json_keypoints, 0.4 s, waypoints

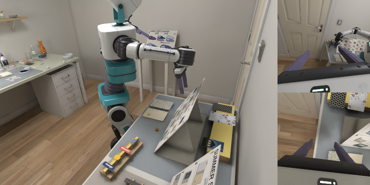R 450 -175 107, 16 -16 -97, -67 -74 1, 93. L 314 314 416, 55 -76 -36, -66 -65 37, 128. Base. Camera -113 -1149 704, 20 85 -49, 96 -26 -6
{"right": {"points": [430.5, -155.8, 224.0, 488.0, -133.2, 106.5, 411.7, -217.1, 107.8]}, "left": {"points": [248.1, 405.5, 458.3, 264.6, 266.3, 443.1, 362.7, 362.6, 388.2]}, "base": [0.0, 0.0, 0.000]}

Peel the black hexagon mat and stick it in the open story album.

{"right": {"points": [517.3, -205.5, 214.1, 568.4, -175.4, 95.3, 491.4, -258.7, 95.3]}, "left": {"points": [248.6, 405.4, 458.6, 265.1, 266.2, 443.5, 363.1, 362.5, 388.5]}, "base": [-0.1, 0.0, 0.000]}
